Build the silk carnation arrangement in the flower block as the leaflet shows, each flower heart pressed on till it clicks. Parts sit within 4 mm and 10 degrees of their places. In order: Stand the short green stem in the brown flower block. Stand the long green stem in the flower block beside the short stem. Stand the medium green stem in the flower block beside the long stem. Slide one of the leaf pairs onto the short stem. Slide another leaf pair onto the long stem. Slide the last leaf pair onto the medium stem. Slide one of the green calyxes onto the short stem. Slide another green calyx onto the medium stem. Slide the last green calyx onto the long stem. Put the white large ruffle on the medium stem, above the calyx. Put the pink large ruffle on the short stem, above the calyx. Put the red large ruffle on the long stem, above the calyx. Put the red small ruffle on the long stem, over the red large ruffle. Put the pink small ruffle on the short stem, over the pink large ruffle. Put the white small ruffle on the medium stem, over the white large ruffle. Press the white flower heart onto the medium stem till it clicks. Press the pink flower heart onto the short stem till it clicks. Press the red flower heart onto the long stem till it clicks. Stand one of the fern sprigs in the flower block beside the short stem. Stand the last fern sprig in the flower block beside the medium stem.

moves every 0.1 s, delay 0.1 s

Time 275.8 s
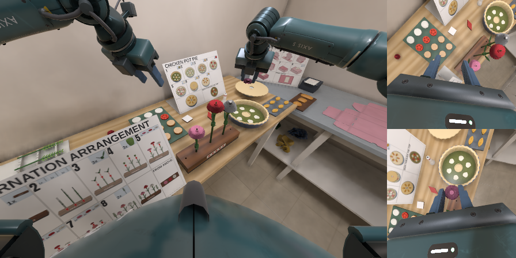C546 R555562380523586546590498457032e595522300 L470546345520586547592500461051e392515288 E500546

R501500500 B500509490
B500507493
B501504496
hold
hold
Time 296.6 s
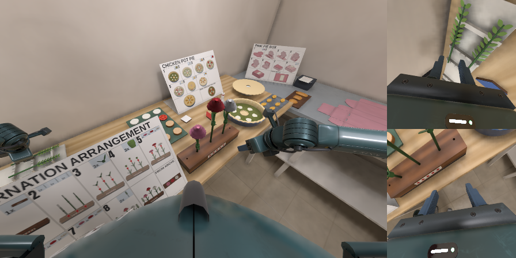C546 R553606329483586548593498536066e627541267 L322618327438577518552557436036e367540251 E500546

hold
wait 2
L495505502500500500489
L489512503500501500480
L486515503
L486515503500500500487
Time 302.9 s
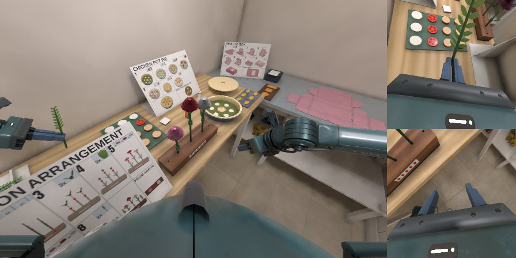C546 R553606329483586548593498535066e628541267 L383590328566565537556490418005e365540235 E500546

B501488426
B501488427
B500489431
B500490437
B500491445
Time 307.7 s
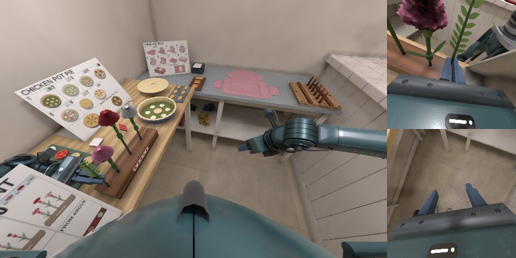C546 R553606329483586548593498536066e627541267 L424610296592538499499500400005e365542238 E500546

hold
hold
L499504500501500500509
L499508499
L500510499
L500510500
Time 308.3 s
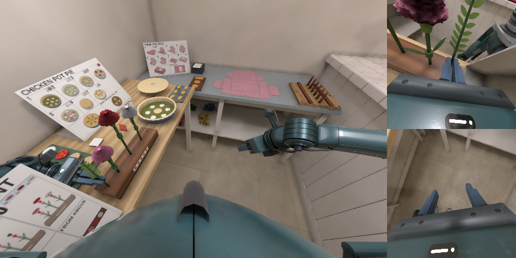C546 R553606329483586548593498536066e627541267 L424612296592538500499501400005e365542239 E500546

L499509500
L500509500
L500508500
L500507500
L500504500
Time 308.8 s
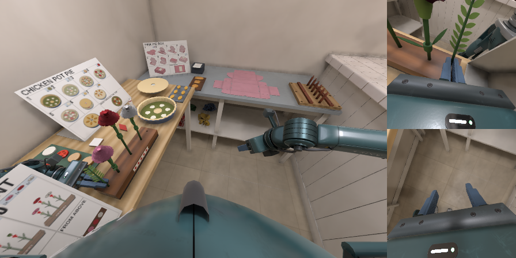C546 R553606329483586548593498536066e627541267 L424617296592538500499501400005e365543243 E500546

L500502500
hold
hold
L500500500500500500517
hold
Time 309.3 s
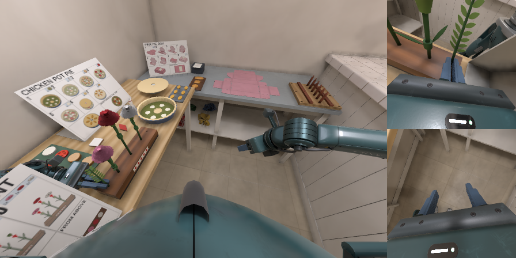C546 R553606329483586548593498536066e627541267 L424618296592538500499501400005e366544243 E500546

hold
hold
L498499500
L490496500
L480492501
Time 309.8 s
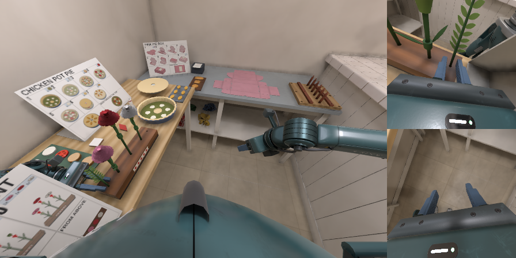C546 R553606329483586548593498536066e627541267 L424618296592538500499501400022e366543243 E500546

L471487505499498503500
L464484511499496508503
L463484515498494512500
L464485519497492514500
L464486520497491515500
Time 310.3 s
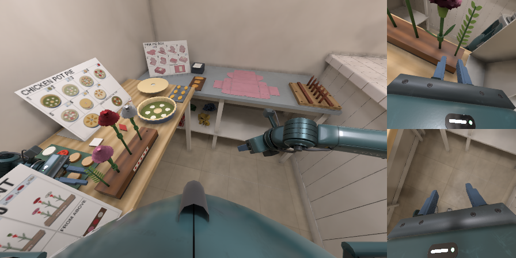C546 R553606329483586548593498536066e627541267 L408611300588548504505499400025e365541237 E500546

L464486520497491515503
L463487521498491515500
L463487521498492515500
L463487520497492515500
L463487520497491515503
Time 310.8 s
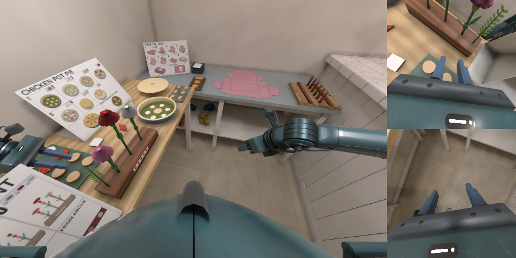C546 R553606329483586548593498536066e627541267 L387603312569571515522499403028e365540234 E500546

L463486520497491515500
L463486520498491516500
L463486519498491516500
L465487518497492514500
L472490514498494511500
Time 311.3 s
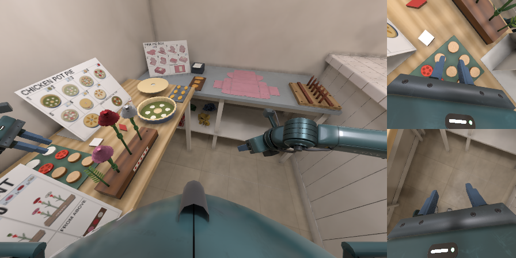C546 R553606329483586548593498536066e627541267 L367595322543588521539503408031e365539239 E500546

L481493510499496508503
L490496505499498504500
L497499502500499502500
hold
hold
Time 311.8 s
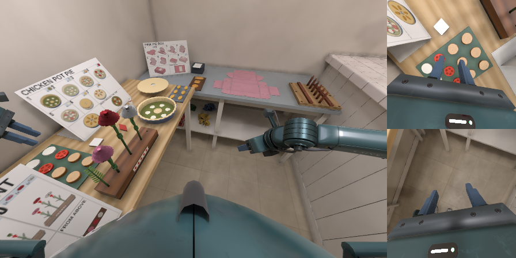C546 R553606329483586548593498536066e627541267 L358592327530593521545506411034e365539244 E500546

hold
hold
B499500504
B495501514
B489503527
B482504541
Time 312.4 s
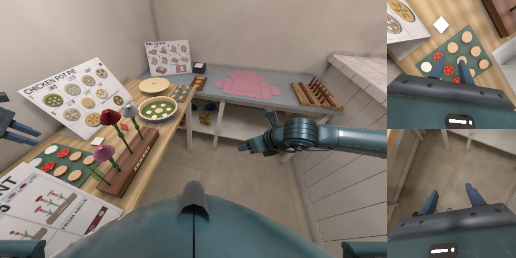C546 R553606328483586548593498536066e627541266 L358592327530593521545506411034e365539243 E500546

B477504553
B474504563
B472504569
B471504571
B471504571
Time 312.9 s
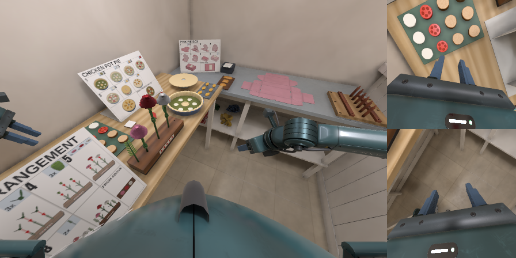C546 R553606329483586548593498536066e627541267 L358592327530593521545506411034e365539244 E500546

B472504568
B475504561
B479504552
B484503541
B489502528
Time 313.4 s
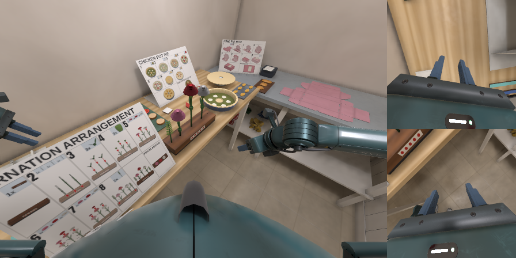C546 R553606329484586548593498535066e628541267 L358592327530593521545506411034e366539244 E500546

B495501514
hold
hold
hold
hold
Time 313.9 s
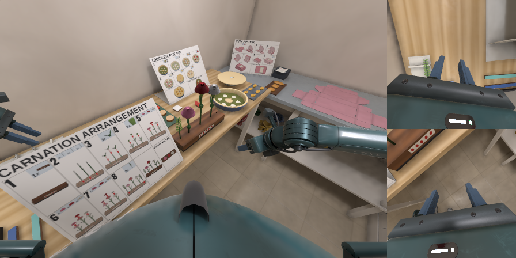C546 R553606329483586548593498536066e627541267 L358592327530593521545506411034e365539244 E500546

L495504500500498503500
L490508501499496507500
L484512500498494511500
L480515500498492514500
L478517500497491515500
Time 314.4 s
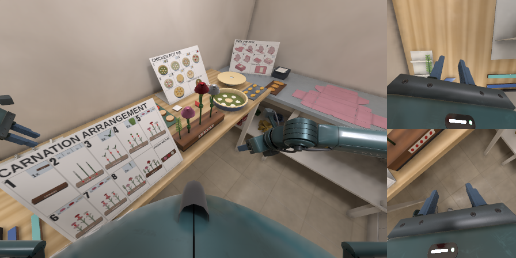C546 R553606329483586548593498536066e627541267 L354595327519596521549509413034e365539244 E500546

L477517500497491515500
L477517500497492515500
L478517500498492516500
L478517500498491516500
L477516499497491516500
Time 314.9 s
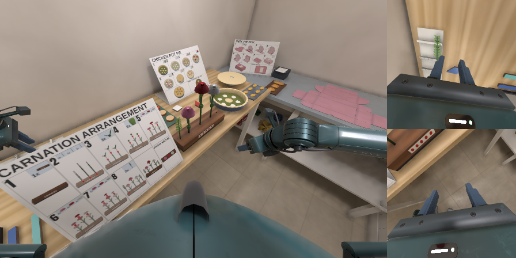C546 R553606329483586548593498536066e627541267 L341605327488598517558521421034e366540245 E500546

L477516499497491516500
L478515499498491515500
L478515499498491515500
L479514499498492515500
L484511499498494512500
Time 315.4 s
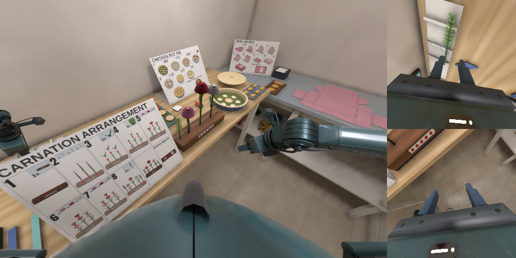C546 R553606329483586548593498536066e627541267 L329613327458591508564535431034e367542252 E500546

L489507499498496508500
L494504500499498504500
L499501500
hold
hold
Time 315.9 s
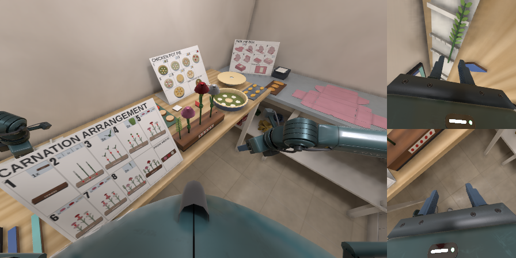C546 R553606329483586548593498536066e627541267 L324617327447585502563542434034e368544256 E500546

hold
hold
L500501501
hold
L501501500
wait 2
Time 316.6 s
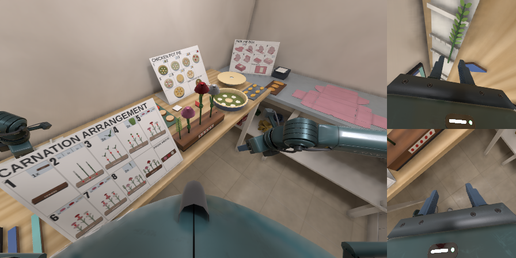C546 R553606329483586548593498536066e627541267 L324617327447585503563542434034e368544256 E500546

hold
L495506500500500500490
L490513500500500500482
L488517501
L489517501500500500488
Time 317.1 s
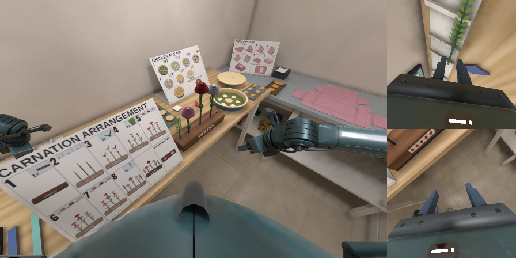C546 R553606329483586548593498536066e627541267 L321621327447585502563541434021e369545258 E500546

L490514500
L492512500
L493510500
L494509500
L497506500
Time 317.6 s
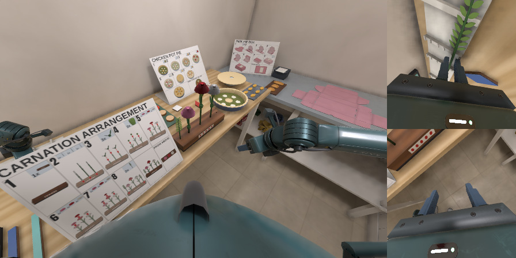C546 R553606329483586548593498536066e627541267 L316628327447585502563542435014e371549262 E500546

hold
hold
L500501501500500500487
hold
hold
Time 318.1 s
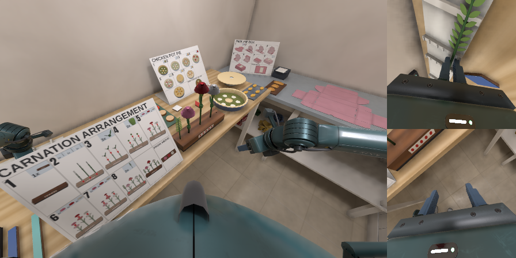C546 R553606329483586548593498536066e627541267 L316629327447585502563541435006e371550263 E500546

hold
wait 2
L502489498
L506478497500501499500
L516472499500503495500
L527471503500506491500
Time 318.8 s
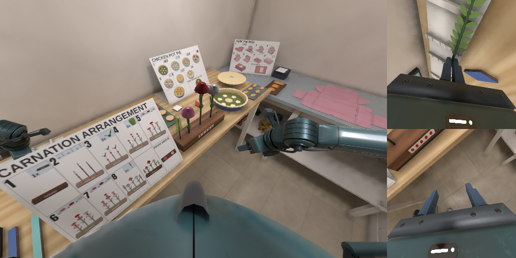C546 R553606329483586548593498536066e627541267 L317625327447585503563541434004e370548260 E500546

L534475508501508488500
L538481511501509485500
L540484513501509484500
L541485514501510484500
L541484513501510484500e499494501
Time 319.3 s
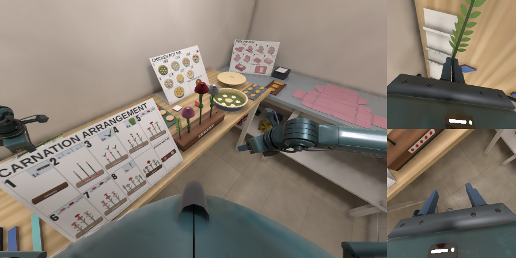C546 R553606329483586548593498536066e627541267 L335612331469594511560529426004e367542253 E500546

L540483512501510484500e500493503
L540483513501510484500
L541483513501510484500
L541483512501509484500
L540482512501509484500
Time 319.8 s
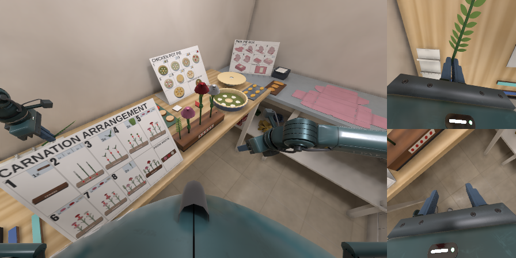C546 R553606329483586548593498536066e627541267 L358603338500599516551513415004e368540255 E500546

L539482512501510485500
L538483511501509486500
L530487508501507488500
L520491506501505492500
L510496503500503496500
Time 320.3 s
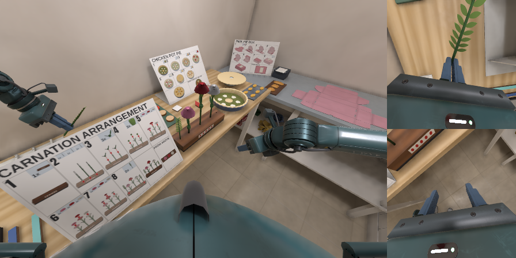C546 R553606329483586548593498536066e627541267 L378593343528595515538503408004e369540260 E500546

L503499501
hold
hold
B502499498
B508496493
B517492486
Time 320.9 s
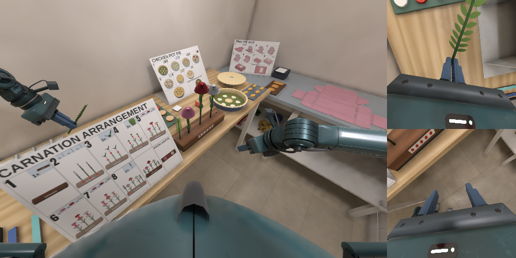C546 R553606329483586548593498536066e628541267 L381592344532594514536502407004e370540261 E500546

L501500501500500500500 B527488478
B535484472
B541480466
L501500501 B547476461
B552474456
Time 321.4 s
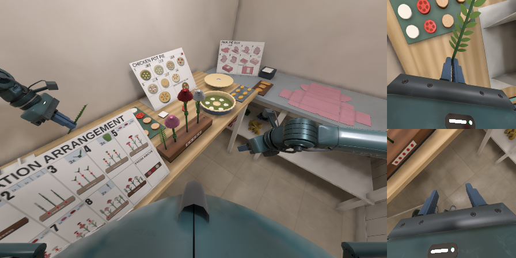C546 R553606329484586548593498536066e628541267 L381592344533593514536502407004e370540261 E500546

B556472453
B559470451
B560470450
B560470449
B559470450
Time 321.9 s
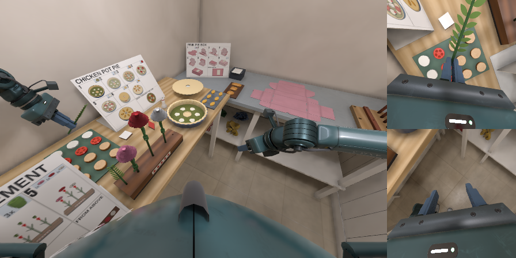C546 R553606329483586548593498536066e627541267 L381592344532594514536502407004e370540261 E500546

B556472453
B552474456
B547477460
B541480465
B534483472
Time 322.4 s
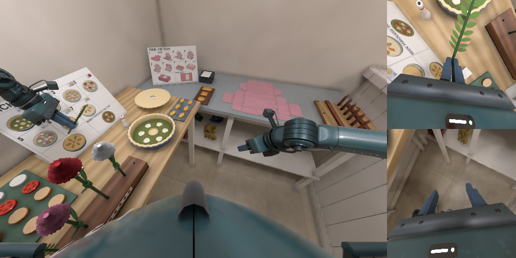C546 R553606329483586548593498536066e627541267 L381592344532594514536502407004e369540261 E500546

B526487478
B518492485
B509496493
hold
hold
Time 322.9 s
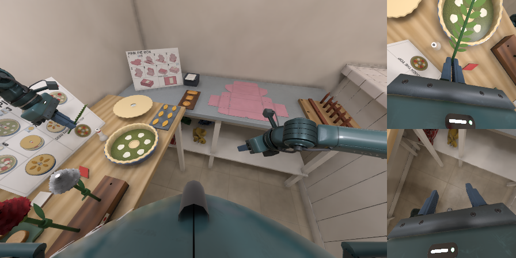C546 R553606328483586548593499536066e627541266 L381592344532594514536502407004e369540260 E500546

hold
hold
L501499500
L503490496500502497500
L507480492501505493500
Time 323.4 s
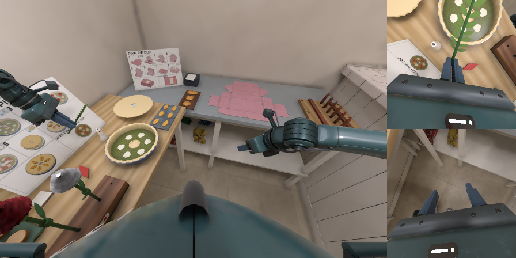C546 R553606329483586548593498536066e627541267 L381592344532594514536502407005e369540261 E500546

L513474485501507489500
L518474477501509486500
L523482470501510484500
L527492464501510483500
L530500460501510483500
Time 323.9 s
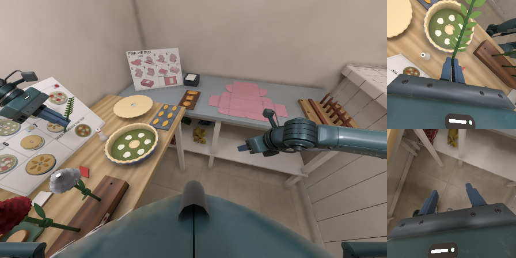C546 R553606329483586548593498536066e627541267 L389581334553584510522498403005e367539253 E500546

L531507458500510484500
L530513460500511484500
L527518463501511483500
L523523468501510483500
L520528472501510484500
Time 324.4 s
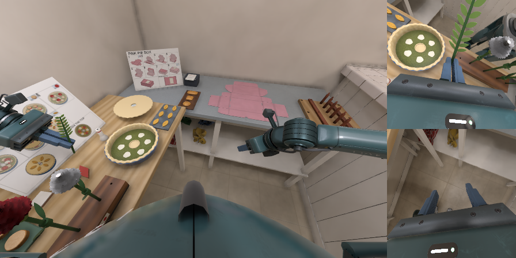C546 R553606329483586548593498536066e627541267 L404585312577564499502496400005e365539238 E500546

L516533477501510485500
L512536482501509485500
L508532487501507488500
L505524492501505492500
L502513496500503496500
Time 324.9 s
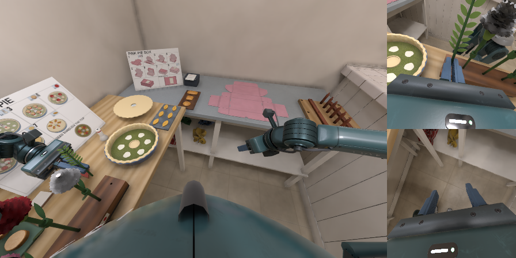C546 R553606329483586548593498536066e627541267 L413602301590541485484500401005e366543243 E500546

hold
hold
hold
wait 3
L499499499
hold
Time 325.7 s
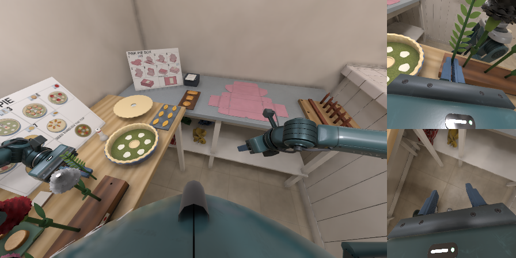C546 R553606329483586548593498536066e627541267 L413606300591538483481501402005e366545245 E500546

L500500500
hold
L502501500
L510502499
L519504497
L524505496
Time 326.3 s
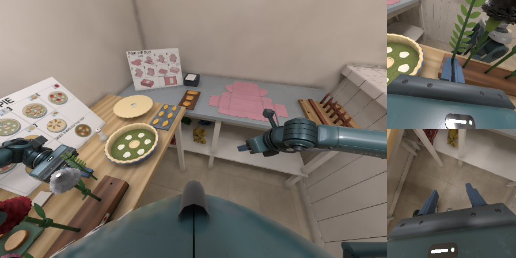C546 R553606329483586548593498536066e627541267 L415606300591538483481501402005e366545245 E500546

L525506496
L519506497
L510506499
L504507500
L501507500
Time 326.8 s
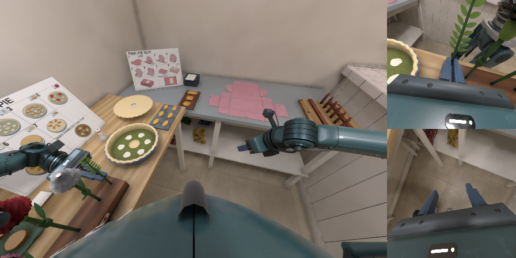C546 R553606329483586548593498536066e627541267 L425609298591538483481501402005e366545246 E500546

hold
L500501500501500500500
hold
hold
L499504500500500500509
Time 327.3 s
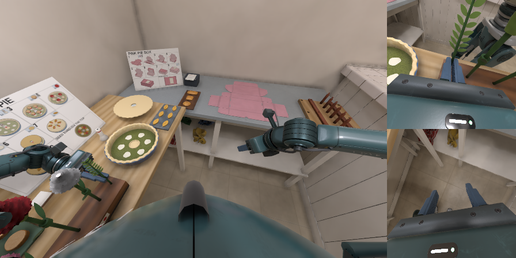C546 R553606329483586548593498536066e627541267 L426611298591538483481501402005e366546246 E500546

L499508500
L500510500
L500509500
L500509500
L500509500e501500506
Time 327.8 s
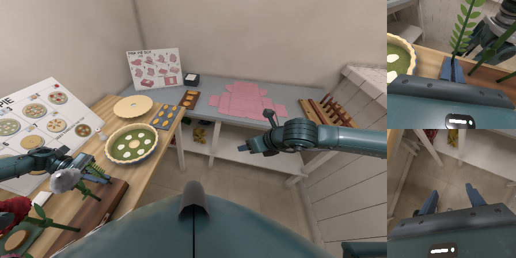C546 R553606329483586548593498536066e627541267 L425615298591538483481501402005e367548248 E500546

L500508500
L500507500
hold
hold
hold
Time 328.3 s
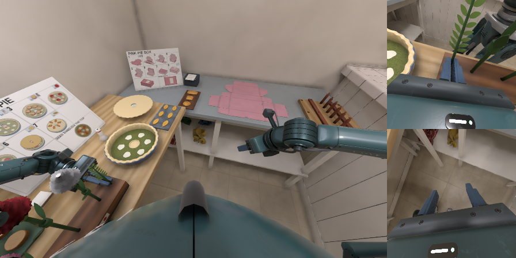C546 R553606329483586548593498536066e627541267 L426618298591538483481501402005e367548250 E500546

L500500500500500500517
hold
hold
hold
hold
hold
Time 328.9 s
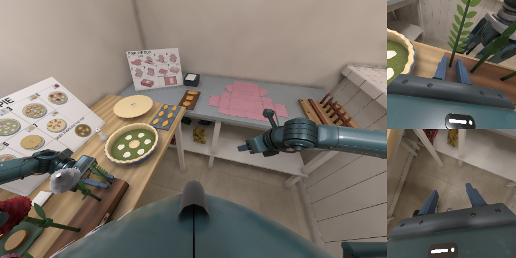C546 R553606329483586548593498536066e627541267 L425618298591538483481501402022e367548250 E500546

L494498502
L484493504
L477485510500500500509
L475476518
L478468527500500500523
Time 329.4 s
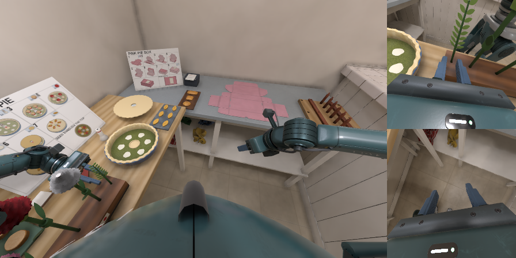C546 R553606329483586548593498536066e627541267 L418614301591538483481501402027e367548250 E500546

L483464533
L487463535500501500520
L488463535
L489467531500500500512
L492475523
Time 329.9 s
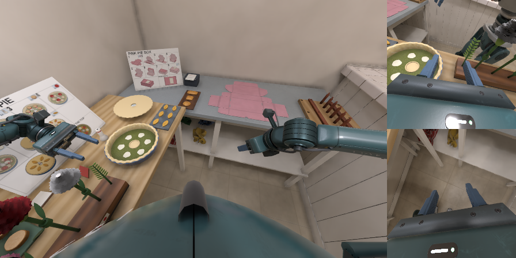C546 R553606329483586548593498536066e627541267 L409594319591538483481501402064e369547257 E500546

L495485514
L498494506
L500499501
hold
hold
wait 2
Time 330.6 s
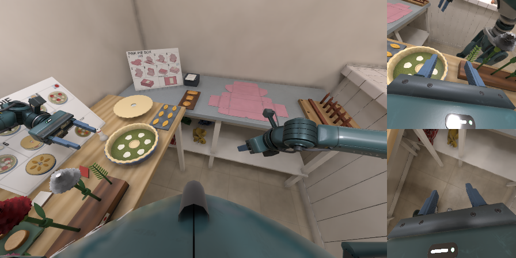C546 R553606329483586548593498536066e627541267 L407588324591538483481501402066e370546262 E500546

L500501500
hold
hold
hold
hold
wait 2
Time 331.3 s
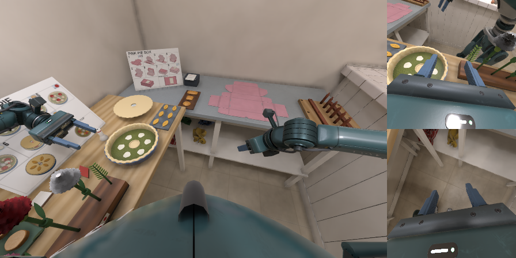C546 R553606329483586548593498536066e627541267 L407588324591538483481501402066e370546262 E500546

hold
hold
hold
hold
hold
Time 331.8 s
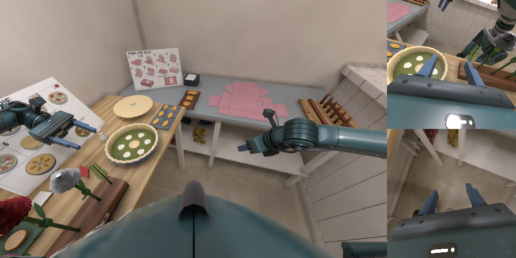C546 R553606329483586548593498536066e627541267 L407588324591538483481501402066e370546262 E500546

done
